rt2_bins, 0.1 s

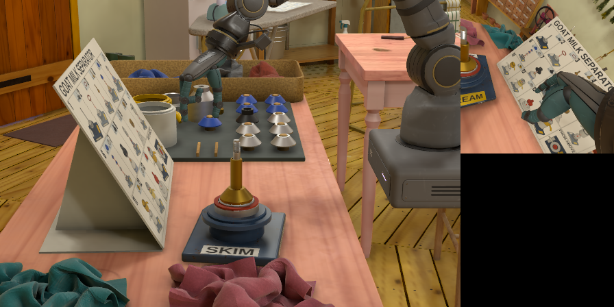R 532 216 991, -3 9 -100, 89 45 1, 30, tips 13 11 105, 13 71 107, 5 37 61. Base. Camera 466 1541 1343, 1 -95 -31, -100 -1 0

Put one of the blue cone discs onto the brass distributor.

0 132 109 126 132 130 120 139 128 115 128 128 139 127 128 128 129 128 128 128
